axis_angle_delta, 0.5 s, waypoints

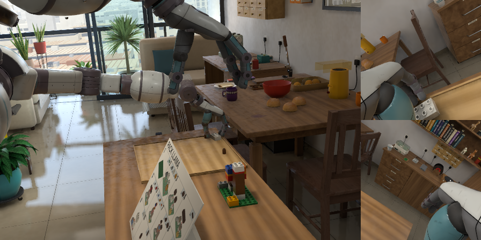R 603 -348 500, 0 0 -100, 100 0 0, 119, tips 21 -14 152, 30 130 154, 6 130 155. L 877 599 34, 0 -1 -100, -99 -17 0, 46, tips 21 -25 153, 34 -91 154, 9 -92 155. Base. Camera 391 -1149 684, 17 94 -30, 98 -21 -7

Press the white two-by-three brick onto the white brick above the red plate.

right position: 0.0 0.0 0.0; thumb: 0.0 0.0 0.0
left position: 0.0 0.1 0.1; rotation: 0.86 -0.26 0.43 0.1; gripper: 3.6; thumb: 0.0 -0.5 0.0; index: 0.0 0.4 0.0; middle: 0.0 0.6 0.0
base: 0.0 0.0 0.0
